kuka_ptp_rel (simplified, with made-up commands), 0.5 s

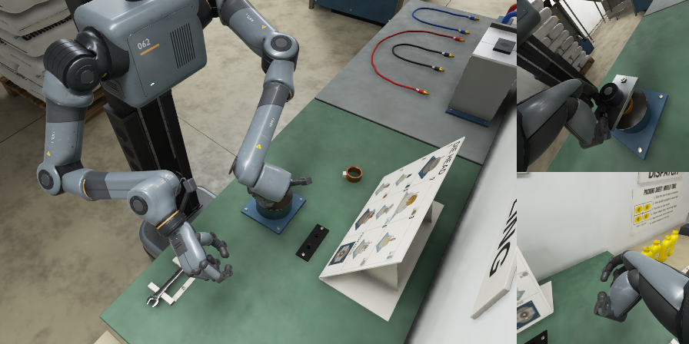R joints -7 32 -8 124 8 -57 87, 570 -283 183, 51 50 -70, 71 -70 1, 9, tips 17 28 108, 26 64 109, 6 44 75, -13 40 66. L joints 79 9 -83 64 105 -105 -138, 478 -43 92, 2 1 -100, 88 -48 1, 3, tips 18 -33 108, 25 -59 110, 6 -45 63, -14 -42 57. Torso joints 726. Base. Camera 871 -519 918, -43 49 -76, 78 63 -3

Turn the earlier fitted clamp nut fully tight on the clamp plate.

R: PTP_REL {A1 -0.04, A2 -0.02, A3 -0.01, A4 0.09, A5 -0.06, A6 -0.03, A7 0.02}
R: GRIP(8.8)
L: PTP_REL {A1 0.00, A2 0.13, A3 -0.01, A4 0.23, A5 0.02, A6 0.04, A7 0.09}
L: GRIP(9.1)
L: SET_thumb({thumb_x -0.1, thumb_y 2.2, thumb_z -0.1})
L: SET_index({index_x 0.7, index_y -6.5, index_z -0.8})
L: SET_middle({middle_x 0.0, middle_y 0.3, middle_z 7.5})
L: SET_ring({ring_x -0.1, ring_y 1.8, ring_z 7.1})
